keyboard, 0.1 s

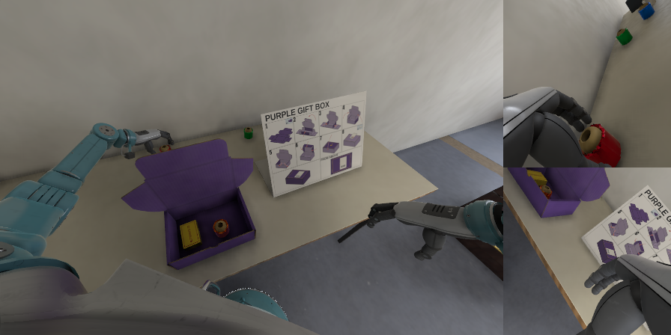R 325 392 123, 8 99 -11, -61 14 78, 80, tips 15 0 125, 21 94 125, 4 94 126. L -386 516 541, 14 97 20, -53 24 -81, 60, tips 15 -10 124, 21 -86 126, 4 -84 126. Base. Head 17 50. Camera 1333, 0 77 64, 100 0 0

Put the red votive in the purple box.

L> f1 x8 thumb 0 -1 0 index 0 2 0 middle 0 2 0
